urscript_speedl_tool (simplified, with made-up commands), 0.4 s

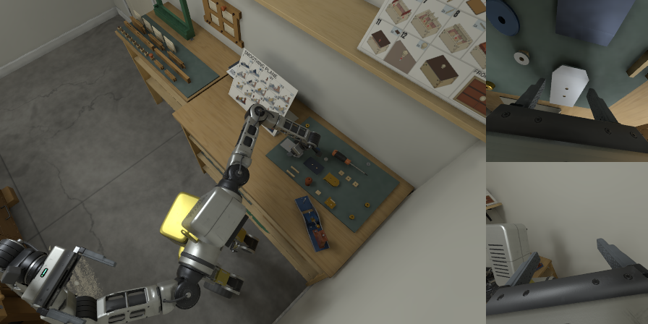R -367 638 31, 92 24 -31, -30 -7 -95, 110. L 185 1290 744, -28 91 30, -74 0 -67, 80. Base. Camera 1321, -6 88 46, 100 7 0

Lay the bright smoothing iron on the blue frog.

right: speedl(in_tool([0.000, 0.000, 0.000, 0.00, 0.00, 0.00]), a=5)
right: rq_move(0)
left: speedl(in_tool([0.001, 0.000, 0.002, 0.00, 0.00, 0.00]), a=5)
left: rq_move(69)
set_base([0.000, 0.000, 0.000])
